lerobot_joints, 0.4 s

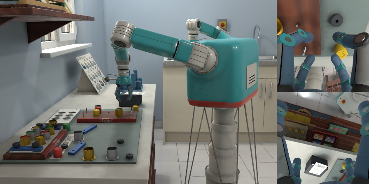R joints 81 81 -42 138 120 -101 -9, 281 -266 257, 0 0 -100, 0 100 0, 126, tips 0 -73 123, 72 0 123, 0 72 123, -72 0 123. L joints 105 51 -108 99 -72 62 44, 476 189 93, 0 0 -100, 96 -27 0, 46, tips 0 30 123, 29 0 123, 0 -30 123, -29 0 123. Torso joints 398. Base. Camera -459 1517 457, 53 -83 -20, -85 -53 -2
{"right_j1.pos": 80.7, "right_j2.pos": 80.7, "right_j3.pos": -42.1, "right_j4.pos": 138.0, "right_j5.pos": 119.5, "right_j6.pos": -101.3, "right_j7.pos": -9.2, "right_grip.pos": 100, "right_thumb_x.pos": 0.0, "right_thumb_y.pos": -72.5, "right_thumb_z.pos": 123.2, "right_index_x.pos": 72.4, "right_index_y.pos": 0.0, "right_index_z.pos": 123.3, "right_middle_x.pos": 0.0, "right_middle_y.pos": 72.4, "right_middle_z.pos": 123.3, "right_ring_x.pos": -72.4, "right_ring_y.pos": 0.0, "right_ring_z.pos": 123.3, "left_j1.pos": 104.8, "left_j2.pos": 51.1, "left_j3.pos": -108.0, "left_j4.pos": 98.7, "left_j5.pos": -72.3, "left_j6.pos": 62.4, "left_j7.pos": 44.3, "left_grip.pos": 37, "left_thumb_x.pos": 0.0, "left_thumb_y.pos": 29.7, "left_thumb_z.pos": 122.8, "left_index_x.pos": 29.0, "left_index_y.pos": 0.0, "left_index_z.pos": 123.0, "left_middle_x.pos": 0.0, "left_middle_y.pos": -29.8, "left_middle_z.pos": 123.1, "left_ring_x.pos": -29.4, "left_ring_y.pos": 0.0, "left_ring_z.pos": 123.1, "t1.pos": 398.3, "forward.pos": 0.0, "left.pos": 0.0, "turn_left.pos": 0.0}

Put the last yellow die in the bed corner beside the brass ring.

{"right_j1.pos": 80.8, "right_j2.pos": 80.6, "right_j3.pos": -42.1, "right_j4.pos": 138.0, "right_j5.pos": 119.5, "right_j6.pos": -101.3, "right_j7.pos": -9.1, "right_grip.pos": 100, "right_thumb_x.pos": 0.0, "right_thumb_y.pos": -72.5, "right_thumb_z.pos": 123.2, "right_index_x.pos": 72.3, "right_index_y.pos": 0.0, "right_index_z.pos": 123.3, "right_middle_x.pos": 0.0, "right_middle_y.pos": 72.3, "right_middle_z.pos": 123.3, "right_ring_x.pos": -72.3, "right_ring_y.pos": 0.0, "right_ring_z.pos": 123.3, "left_j1.pos": 105.9, "left_j2.pos": 43.0, "left_j3.pos": -106.6, "left_j4.pos": 100.3, "left_j5.pos": -73.5, "left_j6.pos": 61.0, "left_j7.pos": 54.6, "left_grip.pos": 37, "left_thumb_x.pos": 0.0, "left_thumb_y.pos": 29.1, "left_thumb_z.pos": 123.6, "left_index_x.pos": 29.3, "left_index_y.pos": 0.0, "left_index_z.pos": 123.1, "left_middle_x.pos": 0.0, "left_middle_y.pos": -29.2, "left_middle_z.pos": 123.1, "left_ring_x.pos": -29.6, "left_ring_y.pos": 0.0, "left_ring_z.pos": 123.2, "t1.pos": 398.3, "forward.pos": 0.0, "left.pos": 0.0, "turn_left.pos": 0.0}
